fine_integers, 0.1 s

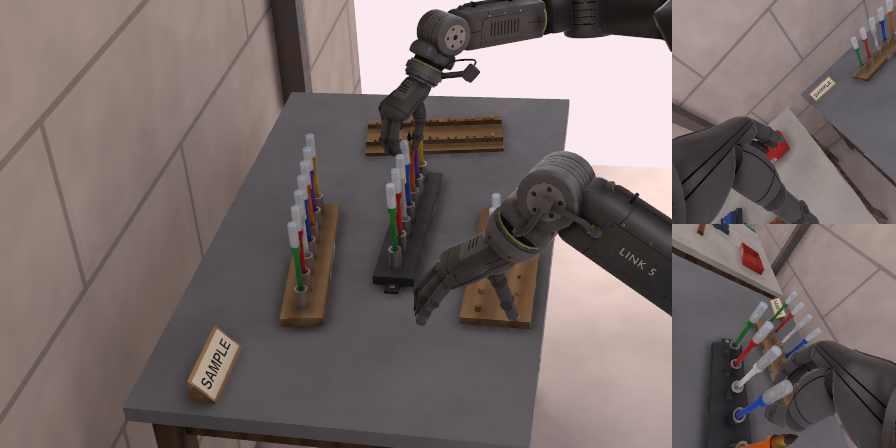R 551 -170 965, 1 6 -100, 66 75 5, 25, tips 13 21 104, 20 58 105, 5 58 105, -8 34 52, -18 33 47. L 364 437 1117, 0 0 -100, -100 0 0, 81, tips 13 10 103, 18 -89 104, 3 -90 105, -11 -90 102, -24 -88 86. Base. Camera 217 1435 1929, 23 -80 -56, -97 -22 -9
55097,-16961,96545,-10986,-29346,-881,2476,1277,2079,10443,1967,5828,10501,548,5804,10538,-811,3371,5221,-1800,3301,4674,36360,43673,111704,22198,-22203,-8,8060,1264,1037,10329,1773,-8906,10425,335,-8955,10524,-1055,-9011,10210,-2364,-8789,8573,0,0,0

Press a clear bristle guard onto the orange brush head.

54307,-16655,100155,-10983,-29348,-874,2495,1297,2057,10442,1982,5875,10503,562,5785,10536,-811,3375,5367,-1810,3295,4786,36335,43687,111701,22204,-22209,1,8060,1264,1037,10329,1773,-8906,10425,335,-8955,10524,-1055,-9011,10210,-2365,-8789,8573,-2,-5,0
